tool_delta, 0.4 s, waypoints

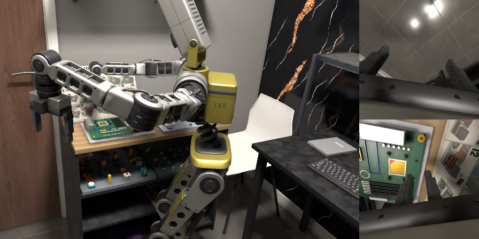R -382 699 1626, -1 100 1, -76 -1 65, 23. L -333 466 873, 0 100 0, 89 0 -45, 110. Base. Camera 798, 3 41 91, 100 -7 0

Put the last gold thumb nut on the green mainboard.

R458487500500500482500 L499500500500500501500 B500500500
